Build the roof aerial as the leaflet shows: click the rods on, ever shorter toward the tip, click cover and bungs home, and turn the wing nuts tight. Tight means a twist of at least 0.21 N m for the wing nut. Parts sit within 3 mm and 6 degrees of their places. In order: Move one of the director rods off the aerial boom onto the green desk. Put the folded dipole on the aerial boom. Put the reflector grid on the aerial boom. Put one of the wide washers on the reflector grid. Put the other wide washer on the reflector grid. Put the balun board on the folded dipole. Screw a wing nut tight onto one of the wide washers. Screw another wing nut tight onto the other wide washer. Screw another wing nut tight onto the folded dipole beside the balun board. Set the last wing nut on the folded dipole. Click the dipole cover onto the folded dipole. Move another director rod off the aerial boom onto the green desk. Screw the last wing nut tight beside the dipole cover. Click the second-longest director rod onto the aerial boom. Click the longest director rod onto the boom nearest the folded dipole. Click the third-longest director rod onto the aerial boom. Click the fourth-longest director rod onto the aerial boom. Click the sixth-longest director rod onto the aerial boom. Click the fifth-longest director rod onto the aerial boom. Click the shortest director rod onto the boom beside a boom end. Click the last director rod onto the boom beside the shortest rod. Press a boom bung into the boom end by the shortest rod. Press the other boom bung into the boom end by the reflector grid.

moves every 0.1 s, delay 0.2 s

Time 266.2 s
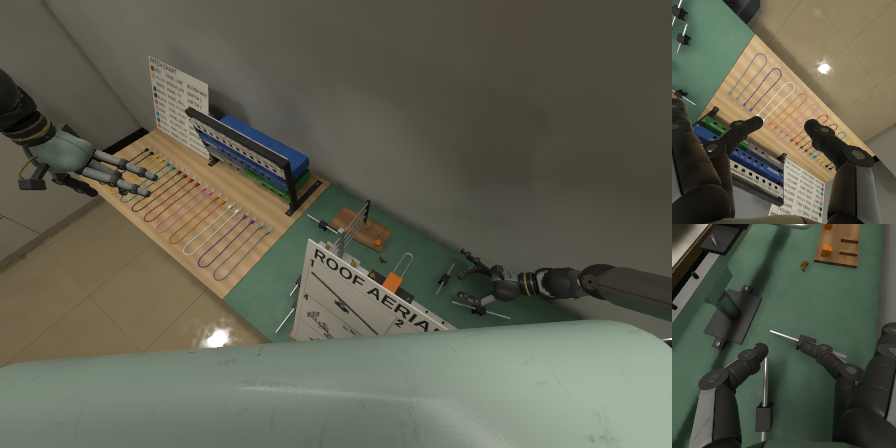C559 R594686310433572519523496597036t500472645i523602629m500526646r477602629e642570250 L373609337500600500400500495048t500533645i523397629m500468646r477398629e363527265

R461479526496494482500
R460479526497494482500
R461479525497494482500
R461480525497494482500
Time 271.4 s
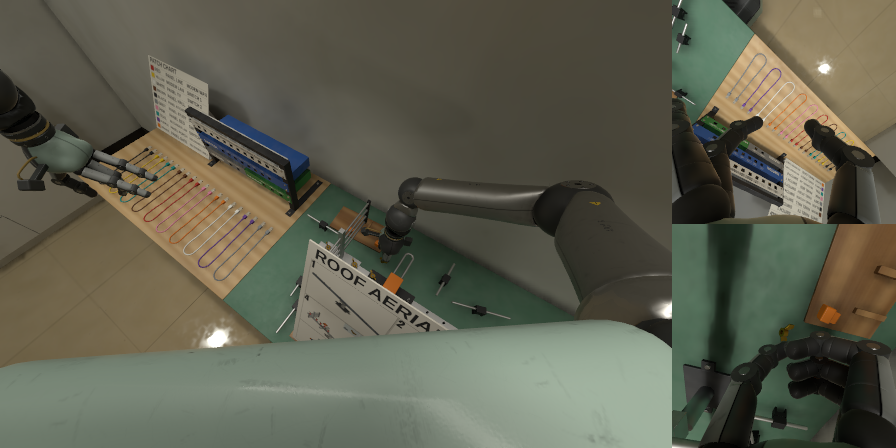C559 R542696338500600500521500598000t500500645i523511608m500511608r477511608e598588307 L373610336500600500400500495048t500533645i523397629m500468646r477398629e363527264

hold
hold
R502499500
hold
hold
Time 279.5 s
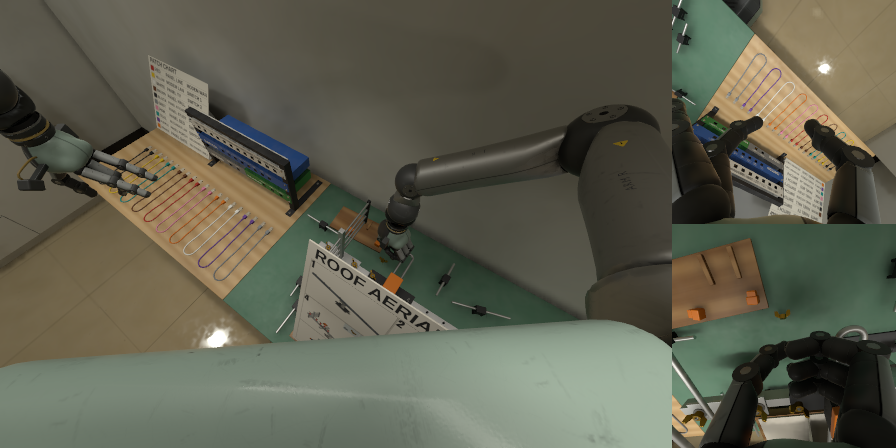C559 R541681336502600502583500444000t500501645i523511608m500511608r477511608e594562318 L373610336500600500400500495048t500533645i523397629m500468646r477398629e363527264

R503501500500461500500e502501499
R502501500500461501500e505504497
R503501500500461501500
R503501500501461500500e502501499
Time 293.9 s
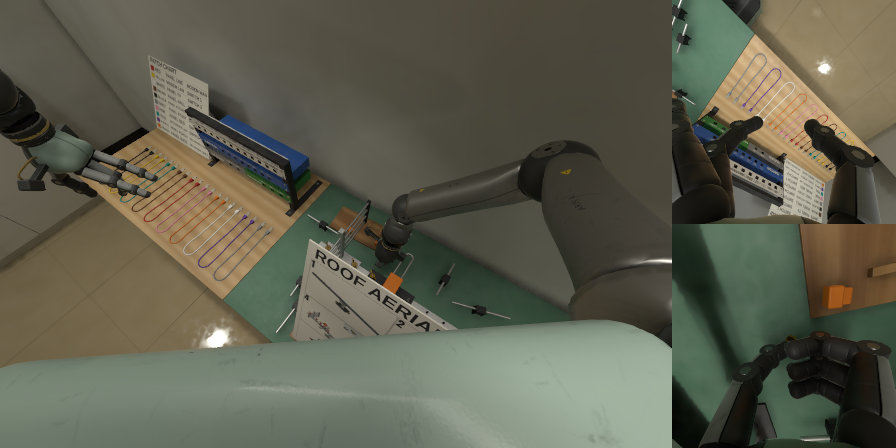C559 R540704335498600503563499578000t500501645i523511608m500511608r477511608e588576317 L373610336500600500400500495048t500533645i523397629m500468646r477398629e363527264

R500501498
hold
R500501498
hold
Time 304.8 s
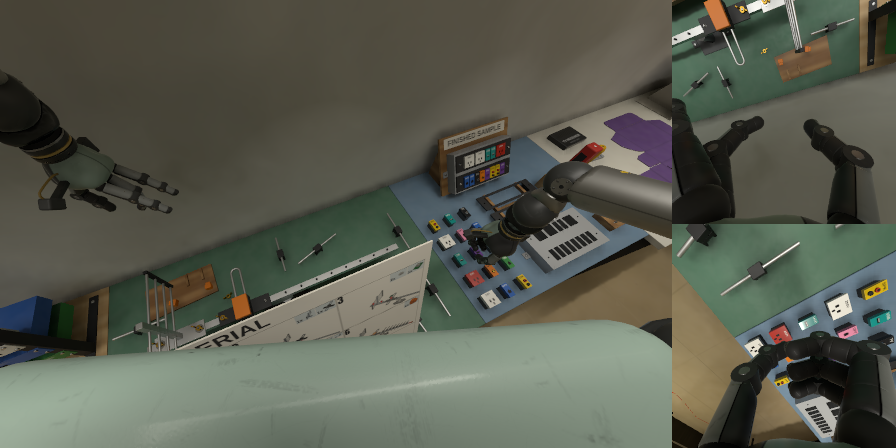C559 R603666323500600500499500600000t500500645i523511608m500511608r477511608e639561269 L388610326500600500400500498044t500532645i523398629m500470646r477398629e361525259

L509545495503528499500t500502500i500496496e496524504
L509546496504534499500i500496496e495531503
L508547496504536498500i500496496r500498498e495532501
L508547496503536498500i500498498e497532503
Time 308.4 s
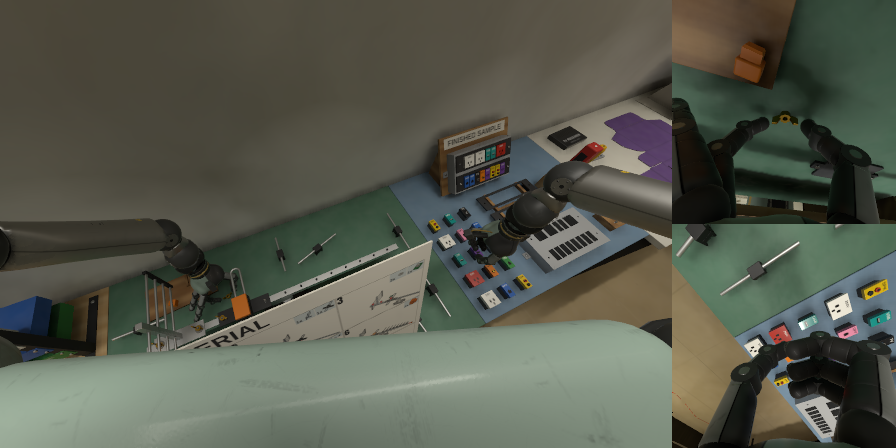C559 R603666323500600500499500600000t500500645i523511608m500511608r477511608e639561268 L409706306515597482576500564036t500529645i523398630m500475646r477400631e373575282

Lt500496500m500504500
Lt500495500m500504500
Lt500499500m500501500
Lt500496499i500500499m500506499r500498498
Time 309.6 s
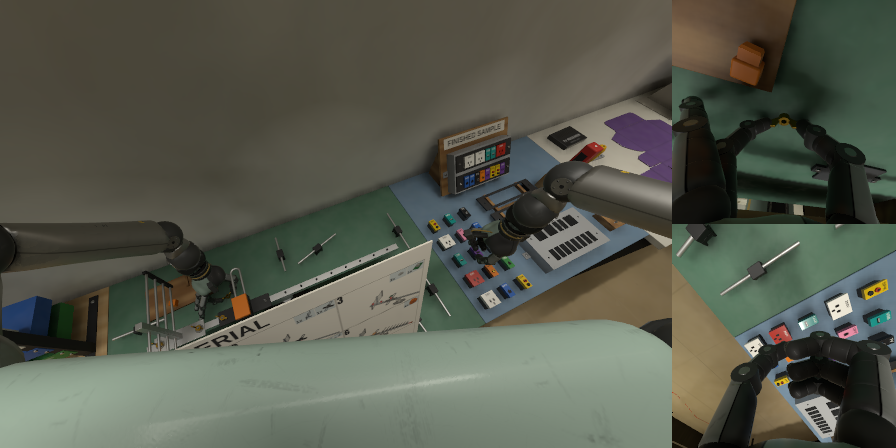C559 R603666323500600500499500600000t500500645i523511608m500511608r477511608e639561268 L410708306515597483576500564027t500523645i523409638m500478646r477409638e374576283

L500496500r500507503
L500490500
L498485504i500501500m500517494r500506503
L494485512
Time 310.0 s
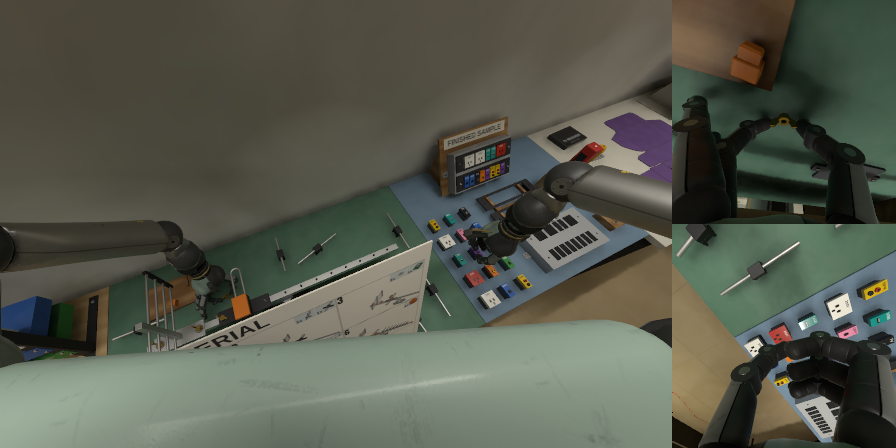C559 R603666323500600500499500600000t500500645i523511608m500511608r477511608e639561268 L410707306515597483576500564027t500523645i523411640m500478646r477418643e374575282

L489488522i500502501
L486492532i500505503
L486489531
L490481523
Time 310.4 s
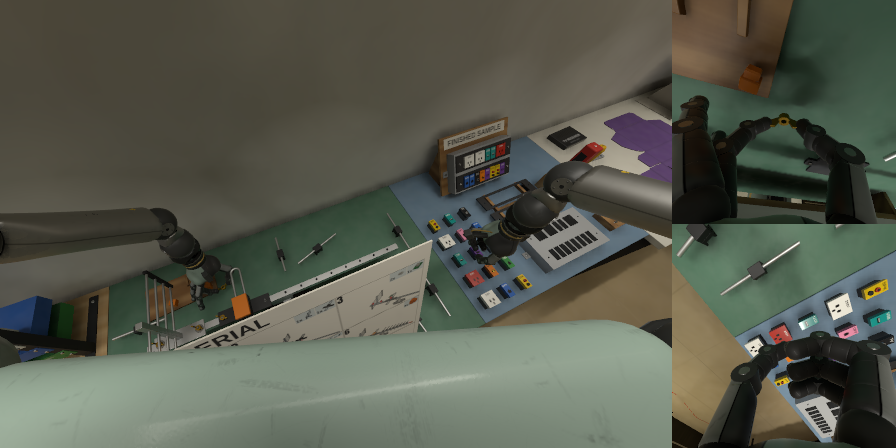C559 R603666323500600500499500600000t500500645i523511608m500511608r477511608e639561269 L406701314515597483576499564027t500523645i523413641m500478646r477422645e373572283

L500475514
L512472512500502500500
L524472514500508500500
L533476518500516501500
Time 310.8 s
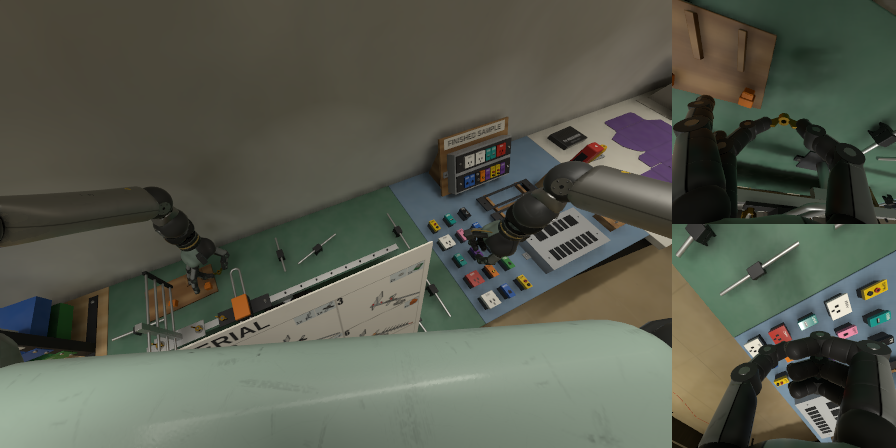C559 R603666323500600500499500600000t500500645i523511608m500511608r477511608e639561268 L404693323515597483577500564027t500523645i523417643m500478646r477422645e375568286

L540479518500524501500e530485531
L546479515500531500500
L547479504500535500500
L544482489500535500500
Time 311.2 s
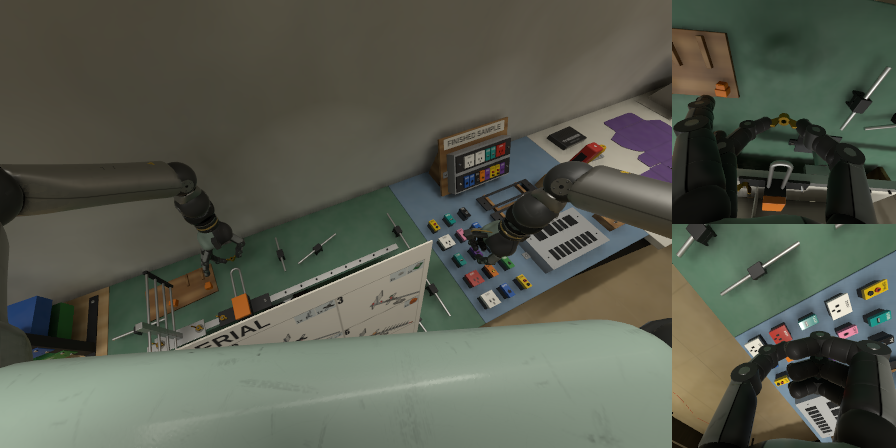C559 R603666323500600500499500600000t500500645i523511608m500511608r477511608e639561268 L419683331509597480592500540027t500523645i523417644m500478646r477422645e382563296

L538483474500535500500
L532483461500536500500
L526484455499535500500
L520486455499532500500e507496504
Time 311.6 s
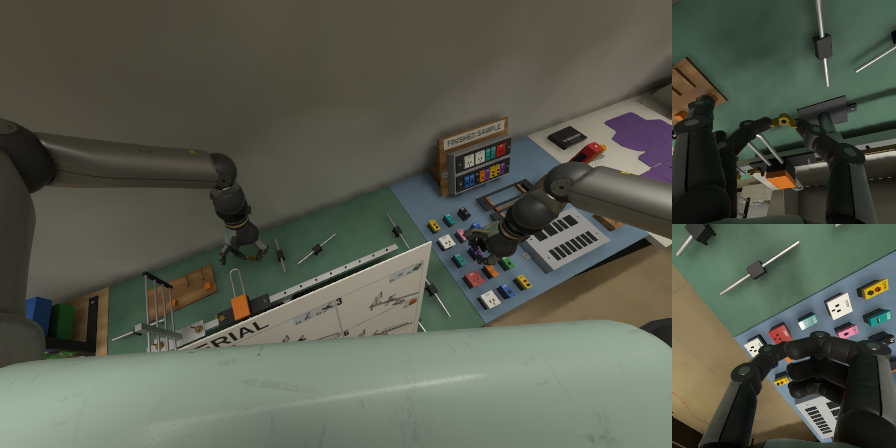C559 R603666323500600500499500600000t500500645i523511608m500511608r477511608e639561268 L437675324497598478599500488027t500523645i523417644m500478646r477422645e393556305

L516488457499527500500e504502502
L514491460500519500500e505501503
L512497465500511500500
L508504472
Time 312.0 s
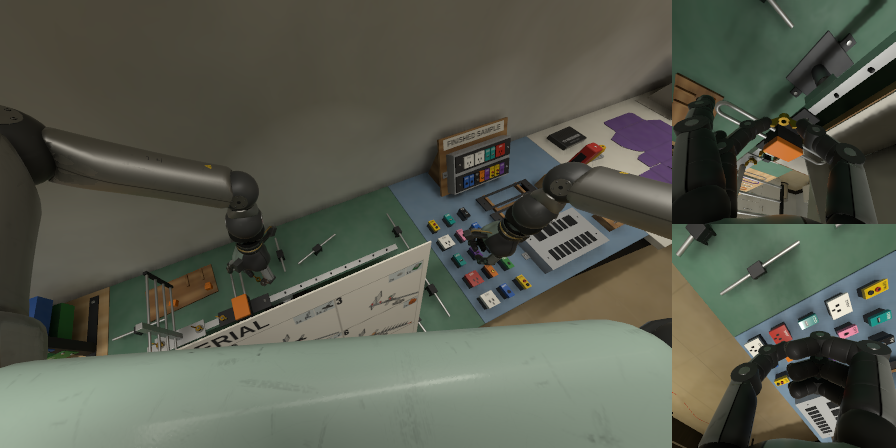C559 R603667323500600500499500600000t500500645i523511608m500511608r477511608e639561268 L446670306488598481584500446027t500523645i523417644m500478646r477422645e397554307

L505510482499501500500
L502515492
L500512498
L499505499
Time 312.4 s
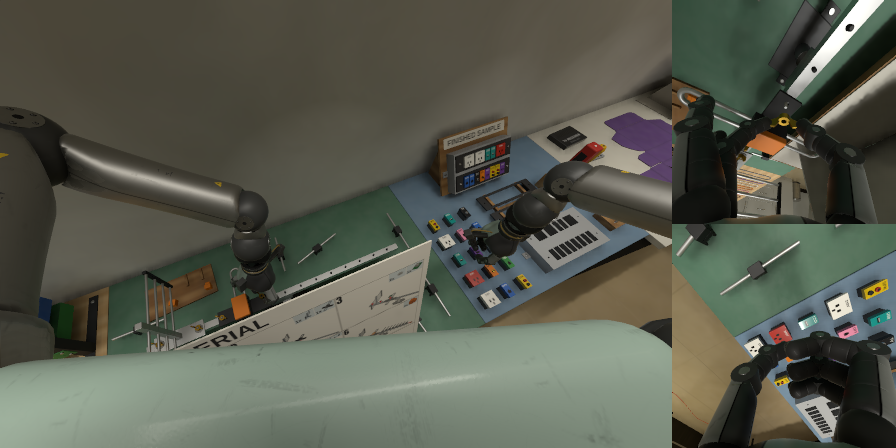C559 R603666323500600500499500600000t500500645i523511608m500511608r477511608e639561268 L449672296486597482580500440027t500523645i523417644m500478646r477422645e400556309

hold
hold
L499500499501500499500
L499502498501501499500
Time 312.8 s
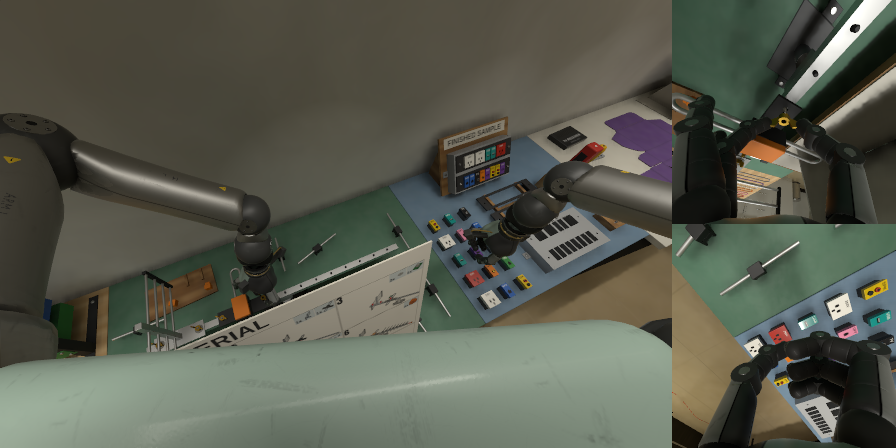C559 R603666323500600500499500600000t500500645i523511608m500511608r477511608e639561268 L449674296487597481580500441027t500523645i523417644m500478646r477422645e401559309

L498503497501502499500
L498503498
L499503499501500500500
L499503499
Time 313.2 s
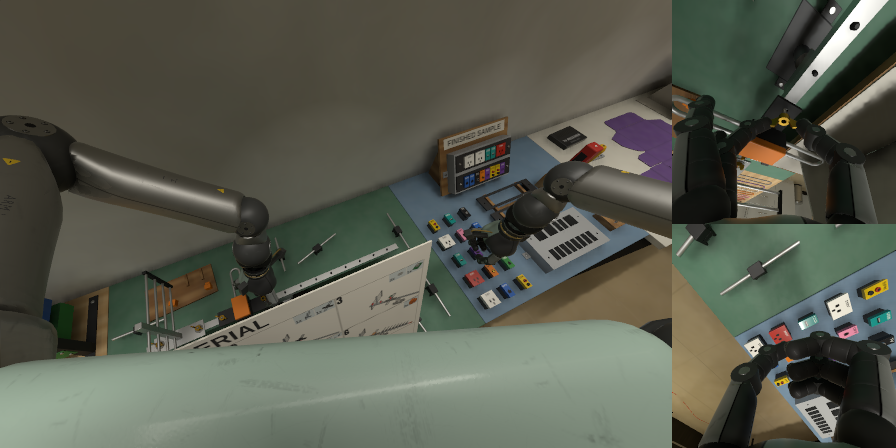C559 R603666323500600500499500600000t500500645i523511608m500511608r477511608e639561268 L449675295487598483579500439027t500523645i523417644m500478646r477422645e400559309

L499503499
L499503499
L499503499
L499503499
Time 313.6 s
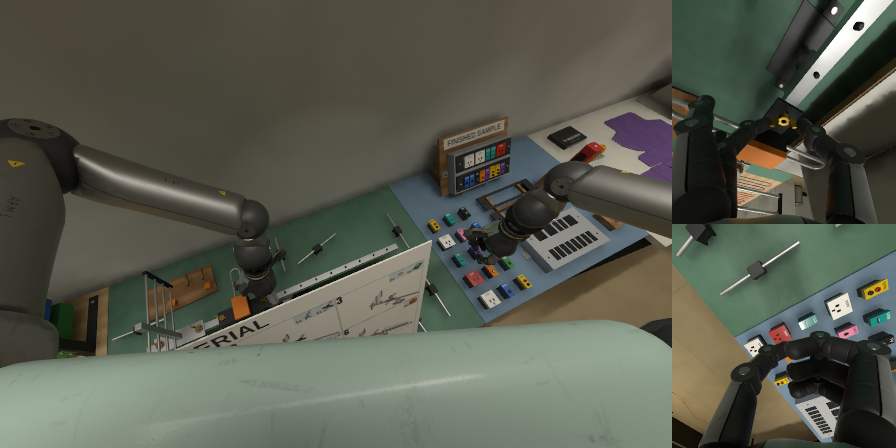C559 R603666323500600500499500600000t500500645i523511608m500511608r477511608e639561268 L449677295487598483579500439027t500523645i523417644m500478646r477422645e400560309

L499502499e498506498
L499501499e496507497
Le499503499
hold
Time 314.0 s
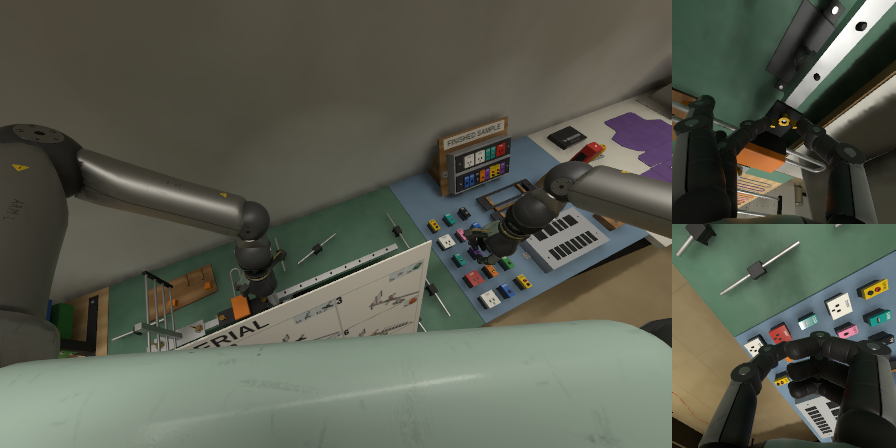C559 R603666323500600500499500600000t500500645i523511608m500511608r477511608e638561268 L449678295487598484579500439027t500523645i523417644m500479646r477422645e400562308

hold
hold
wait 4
L499500499500508500500t500492498m500513496
L499501499500516500500t500497499m500505499
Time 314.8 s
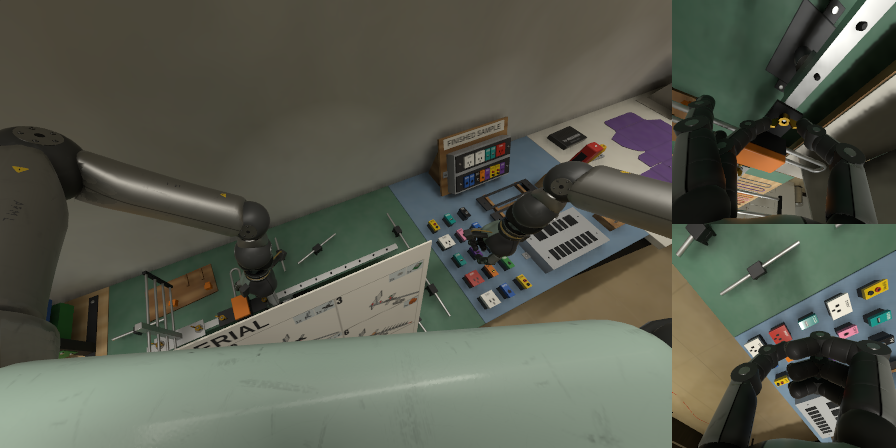C559 R603666323500600500499500600000t500500645i523511608m500511608r477511608e639561268 L449678295487598484579500439027t500523645i523417644m500479646r477422645e400563308

L499501499500518500500t500501500m500499500
L499500499500516500500
L499500499500512500500m500499500
L500500500501509500500t500501500m500499500
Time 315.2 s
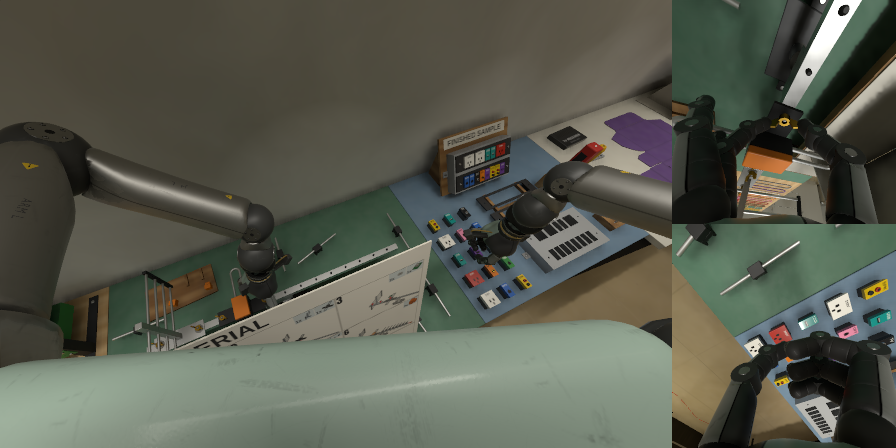C559 R603666323500600500499500600000t500500645i523511608m500511608r477511608e638561268 L449678295484598487565500424029t500524645i523417644m500478646r477422645e402562310

L503498504503505502500t500502500m500498500
L505497509505503504500t500505500i500494497m500496500r500493497
L502498514504501503500t500505499i500489493m500496500r500486492
L495499514i500486490r500486492
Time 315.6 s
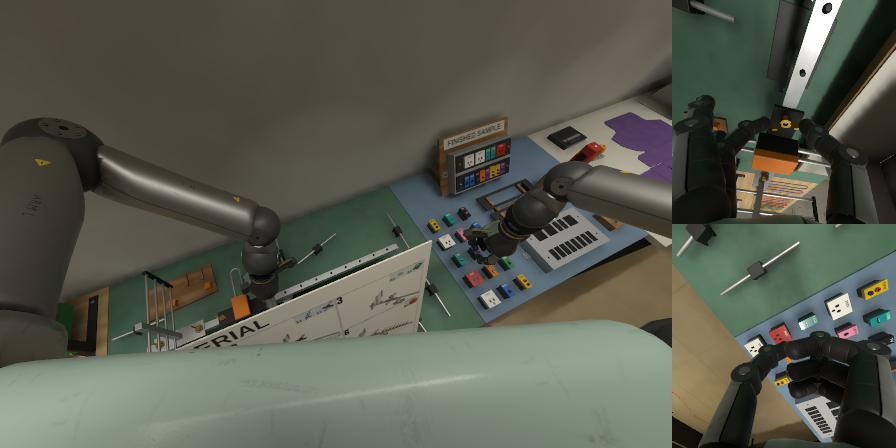C559 R603666323500600500499500600000t500500645i523511608m500511608r477511608e639561268 L450678297481598491556504417033t500527645i523417644m500476646r477422645e406562311

L492501502501500500500t500501500r500487491
L492501489m500499500r500488491
L489500485t500499500i500494495r500490492
L484499488
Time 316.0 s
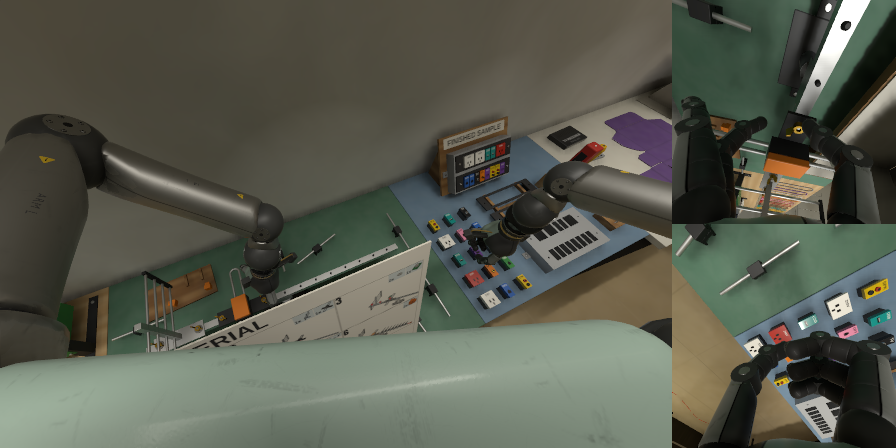C559 R602666323500600500499500600000t500500645i523511608m500511608r477511608e638561268 L449678300479598494556507417040t500530645i523408638m500473646r477406636e407561312

L482499496
L482498503r500498499
L485498510
L491498515t500498500
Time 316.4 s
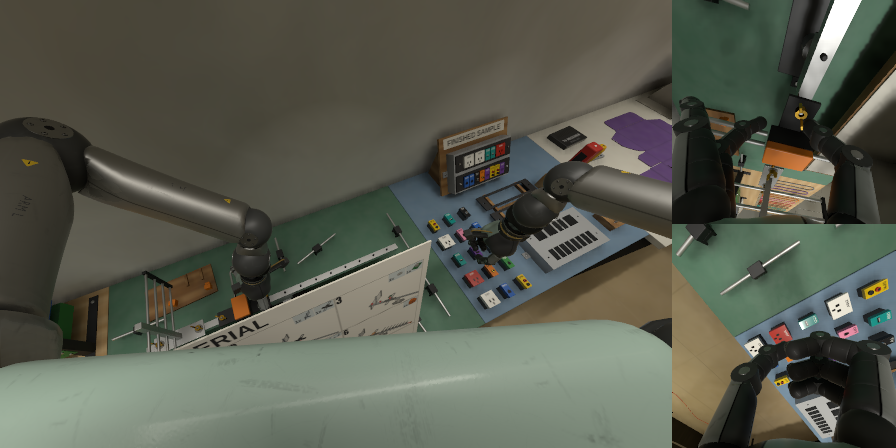C559 R602666323500600500499500600000t500500645i523511608m500511608r477511608e638561269 L443677298479598494556507417041t500531645i523407637m500472646r477398630e402561310

L499498517t500497500
L506499516
L513500512t500496500
L517500506
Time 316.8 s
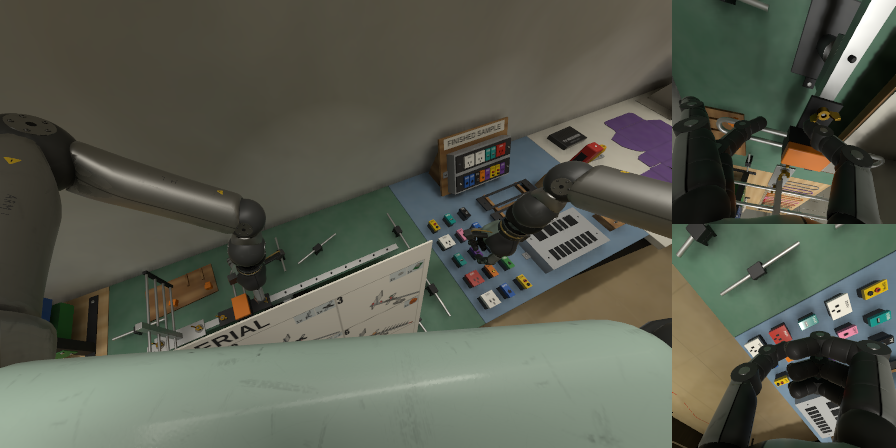C559 R603666323500600500499500600000t500500645i523511608m500511608r477511608e639561269 L441677304479598494555507417042t500532645i523407637m500472646r477397629e400559309

L517501497
L516502490
L511502485
L504502481t500503500
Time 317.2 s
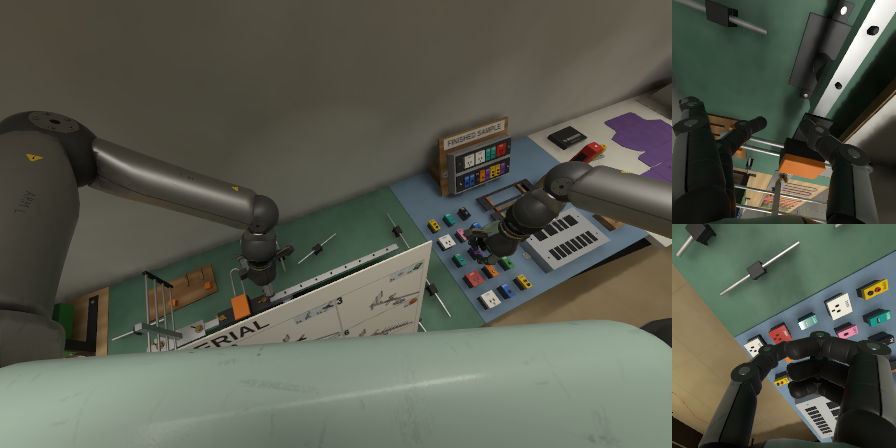C559 R603666323500600500499500600000t500500645i523511608m500511608r477511608e639561268 L447677305479598494555507417036t500526645i523407637m500472646r477397629e405559311

L496502480
L489501483t500505500
L483499488t500505501
L480499494t500505501
